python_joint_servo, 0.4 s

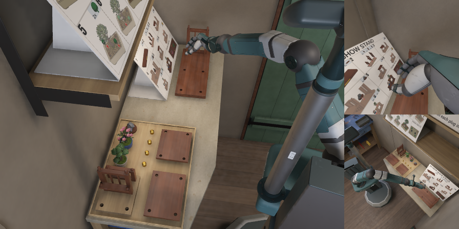R joints -55 42 81 2 58, 473 642 1094, -14 68 -72, 98 21 0, 28, tips 15 25 124, 21 69 126, 4 69 125. Torso joints 684. Base. Camera -605 301 2010, 59 23 -77, 36 -93 0
arm.servo_j([-0.952, 0.734, 1.410, 0.035, 1.014])
arm.gripper.move(0.028)
arm.move_thumb(0.015, 0.025, 0.124)
arm.move_index(0.021, 0.069, 0.126)
arm.move_middle(0.004, 0.069, 0.125)
torso.move(0.684)
base.move(0.000, 0.000, 0.000)

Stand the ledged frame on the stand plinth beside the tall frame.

arm.move_thumb(0.016, 0.025, 0.124)
base.move(-0.125, 0.000, -0.006)
